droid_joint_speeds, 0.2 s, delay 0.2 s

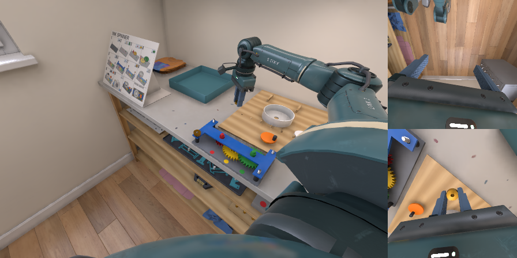R joints 78 73 -73 73 -95 94 -64, 459 -543 89, 0 -1 -100, 90 -44 0, 26. L joints 111 76 -97 139 -76 95 -117, 289 269 150, 0 0 -100, 0 100 0, 110. Torso joints 340. Base. Head -36 42. Camera 97 -49 455, 60 -44 -67, -59 -81 0

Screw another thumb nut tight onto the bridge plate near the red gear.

[-0.05, -0.15, 0.02, 0.58, 0.01, 0.02, -0.48, 0.88, 0.00, 0.00, 0.00, 0.00, 0.00, 0.00, 0.00, 0.00, 0.000, 0.000, 0.000, 0.00, 0.00, 0.00]
